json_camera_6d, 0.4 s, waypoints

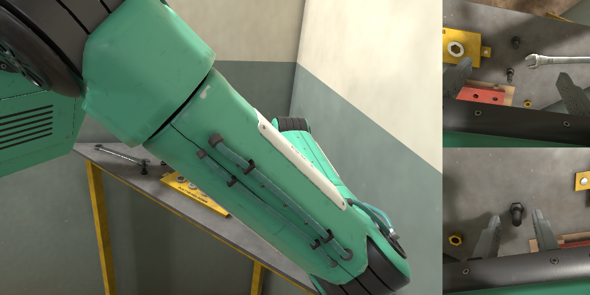R 138 155 840, -5 89 44, -78 -32 55, 40. L -230 -56 985, -5 89 45, -78 -32 54, 110. Base. Camera 1403, 4 -89 -45
{"right": {"position": [0.138, 0.155, 0.840], "rotation": [-0.628, 0.317, -0.711, -0.777, -0.315, 0.545], "gripper": 0.040}, "left": {"position": [-0.230, -0.056, 0.985], "rotation": [-0.628, 0.319, -0.710, -0.777, -0.317, 0.544], "gripper": 0.110}, "base": [0.000, 0.000, 0.000]}

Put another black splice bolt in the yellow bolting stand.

{"right": {"position": [0.137, 0.163, 0.844], "rotation": [-0.629, 0.320, -0.709, -0.776, -0.315, 0.546], "gripper": 0.040}, "left": {"position": [-0.230, -0.056, 0.985], "rotation": [-0.628, 0.319, -0.710, -0.777, -0.318, 0.544], "gripper": 0.110}, "base": [0.000, 0.000, 0.000]}
